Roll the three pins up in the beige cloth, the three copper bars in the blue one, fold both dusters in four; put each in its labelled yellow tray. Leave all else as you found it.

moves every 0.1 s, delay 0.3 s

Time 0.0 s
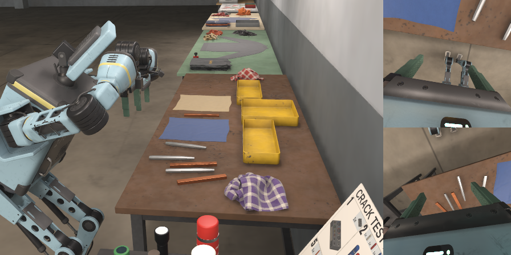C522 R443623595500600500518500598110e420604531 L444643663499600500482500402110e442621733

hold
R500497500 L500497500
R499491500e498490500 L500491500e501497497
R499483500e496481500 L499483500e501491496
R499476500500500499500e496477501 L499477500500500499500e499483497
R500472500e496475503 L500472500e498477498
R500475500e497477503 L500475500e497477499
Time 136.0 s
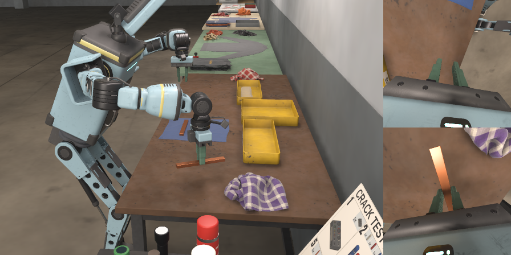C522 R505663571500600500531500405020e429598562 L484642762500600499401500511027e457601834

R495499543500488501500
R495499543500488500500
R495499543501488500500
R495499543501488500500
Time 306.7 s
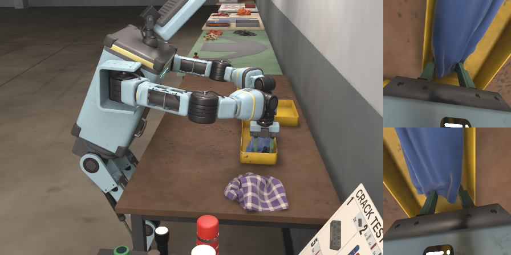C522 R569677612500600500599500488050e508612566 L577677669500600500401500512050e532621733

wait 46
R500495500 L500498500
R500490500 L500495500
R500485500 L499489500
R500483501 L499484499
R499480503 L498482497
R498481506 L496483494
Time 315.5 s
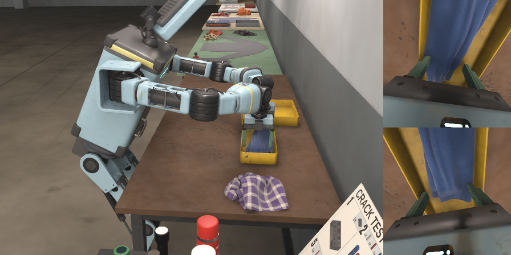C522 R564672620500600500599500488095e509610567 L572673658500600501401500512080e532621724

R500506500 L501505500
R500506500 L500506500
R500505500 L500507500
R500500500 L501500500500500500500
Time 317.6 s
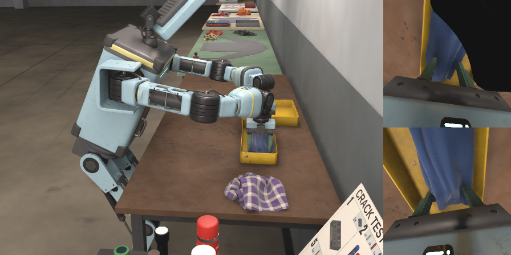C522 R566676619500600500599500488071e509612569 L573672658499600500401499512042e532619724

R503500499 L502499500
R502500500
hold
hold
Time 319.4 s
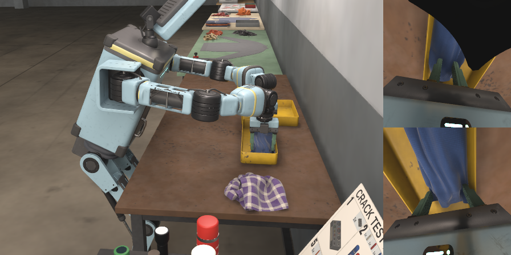C522 R569675619499600500599501488073e510612571 L575671658500600500401499512025e532618722

R500496500 L500499501
R500493500 L500497502
R500491500500500499500 L499495503
R500490501 L499494504
R499489501 L499494504
R497490502500500500469 L498494505
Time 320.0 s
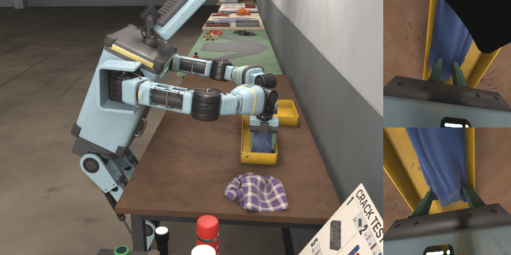C522 R569673619500600500599500488073e510611570 L575671658499600500401499512025e532618723

R496492504 L496495506
R494496506500500500461 L495496506
R494501507 L495498505
R494505505500500500488 L496499503
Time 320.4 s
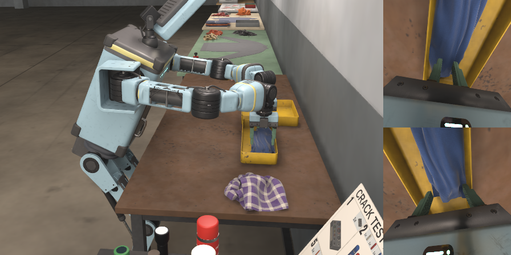C522 R569669620500600500599500488066e510609570 L574668660500600500401500512025e532617725

R496506504
R498504502 L499500501
hold
hold
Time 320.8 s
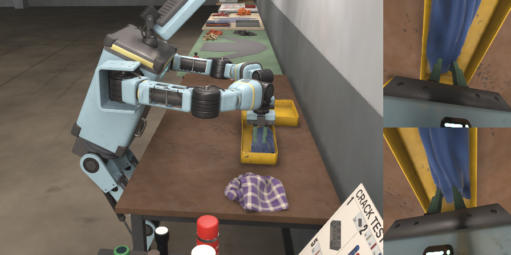C522 R566669622501600500599499488026e510609569 L572667662500600500401500512025e532618729

hold
R501500499 L499502498
R502501498 L498505496
R503503496 L497508495
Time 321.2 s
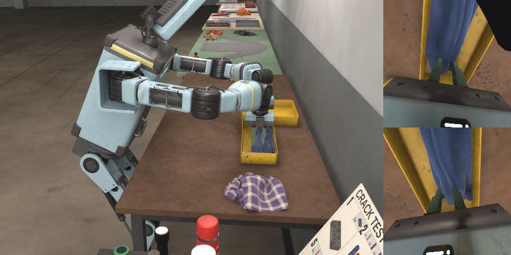C522 R566670623501600500599499488026e510609569 L572667662499600500401499512025e532618729

R503504495 L497510494499500499500
R503505496500500501500 L498512494
R502506497 L498512496
R501507499 L499510498
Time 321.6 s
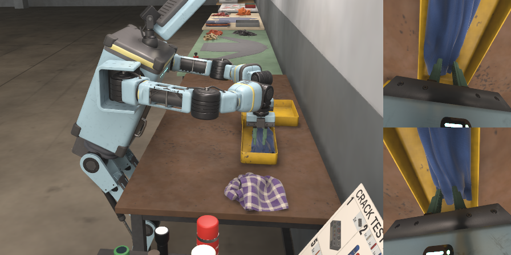C522 R566670622501600500599499488026e510609569 L571670661500600500401500512025e532619728

R500506499 L499508499
hold
hold
hold
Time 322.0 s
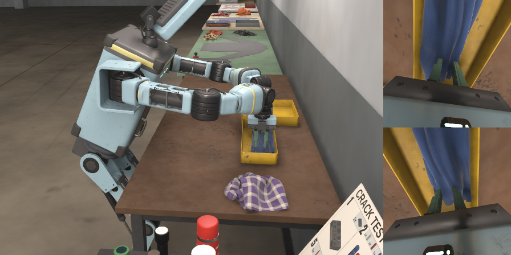C522 R567673621500600500599500488026e510611570 L570674659500600499401500512025e532621727

R500501500 L501501500
R500502500 L501502500
R500503500 L500503500
R500503500 L500503501
R500504500 L500504501
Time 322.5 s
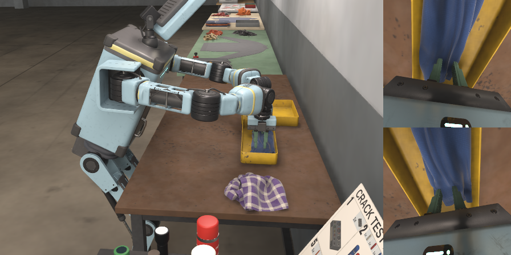C522 R567674621500600500599500488026e510611570 L570675659500600499401500512025e532622727

hold
R501504499 L501504500
R503504499 L504504500
R504504499 L506503500
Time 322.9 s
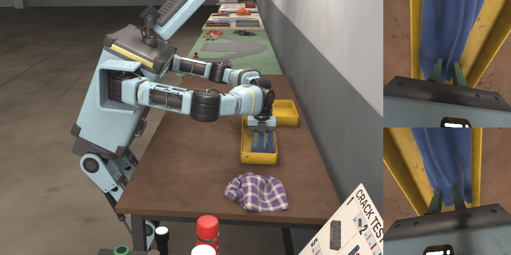C522 R567674621500600500599500488026e510611570 L570676659501600499401501512025e531622727

R505504499 L507503499
R506503499 L507503499
R506503499 L508503499
R505504499 L508503499
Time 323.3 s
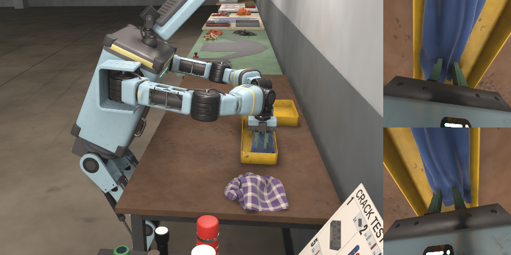C522 R568674621500600500599500488025e510612570 L571676659500600499401500512025e531622726

R505503499 L508503500
R506503499 L508503500
R506504499 L508504500
R505503499 L508504499
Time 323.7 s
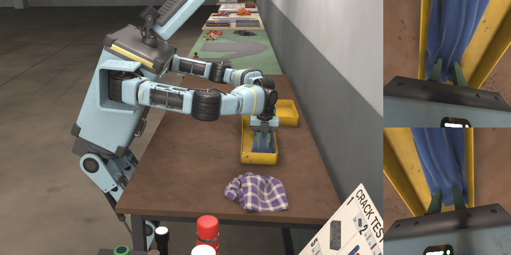C522 R570674620500600500599500488026e511612572 L574676659500600499401500512025e531622724

R505503499 L508503499
R505504499 L506503499
L504503500
hold
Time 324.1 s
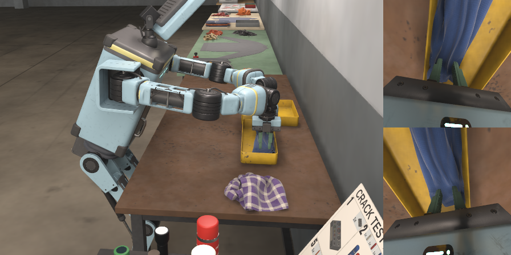C522 R572674620500600500599500488026e511612573 L576676658500600499401500512025e531621722

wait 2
R502503499500500500495 L502504500500500500496
R503503499
R503504500500500500497 L503504500500500500495
R503503500 L504504500
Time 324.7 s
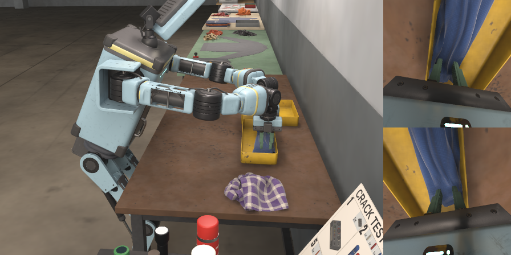C522 R573674620500600500599500488026e512612574 L577676658500600499401500512025e531621721

R503503500500499500495 L504504500500500500496
R503504499 L504504500
R503504499500500500495 L504504500500500499495
R504503499 L504504500
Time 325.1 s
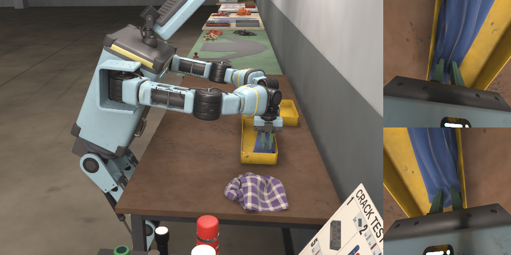C522 R574674620500600500599500488018e512612574 L578676658500600499401500512017e531621720

R504503499500500500495 L505504500500500500495
R504504499 L505504500
R504504499 L504503500
hold
